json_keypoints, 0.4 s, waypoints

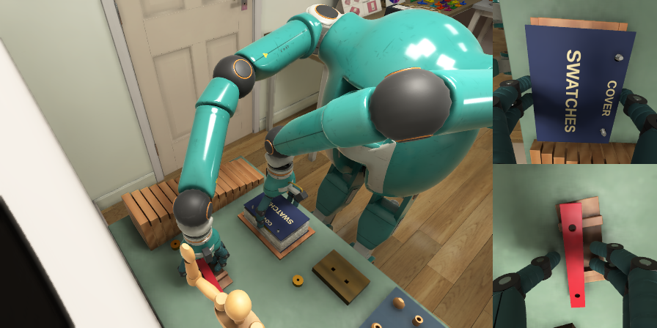R 586 -44 789, 0 -1 -100, -99 13 0, 35, tips 0 -26 146, 12 26 146, -12 25 147. L 351 -44 823, 0 3 -100, 100 1 0, 101, tips 0 61 146, 12 -57 147, -12 -57 146. Base. Camera 728 307 1472, -45 -58 -68, -78 62 -1
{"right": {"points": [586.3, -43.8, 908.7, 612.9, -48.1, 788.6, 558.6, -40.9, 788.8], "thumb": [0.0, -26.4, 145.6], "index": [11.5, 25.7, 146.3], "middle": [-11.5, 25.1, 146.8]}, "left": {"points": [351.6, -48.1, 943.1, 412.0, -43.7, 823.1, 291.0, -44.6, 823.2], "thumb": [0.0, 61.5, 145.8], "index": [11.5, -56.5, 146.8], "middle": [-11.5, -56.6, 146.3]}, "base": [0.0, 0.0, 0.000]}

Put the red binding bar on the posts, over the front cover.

{"right": {"points": [586.2, -43.6, 909.1, 606.4, -47.0, 789.1, 565.1, -41.5, 789.2], "thumb": [0.0, -18.3, 145.6], "index": [11.5, 19.4, 146.3], "middle": [-11.5, 17.3, 146.8]}, "left": {"points": [351.6, -48.1, 932.8, 404.3, -43.7, 812.8, 298.6, -44.6, 812.9], "thumb": [0.0, 53.5, 146.8], "index": [11.5, -51.8, 147.4], "middle": [-11.5, -51.4, 146.7]}, "base": [-0.1, 0.0, 0.000]}
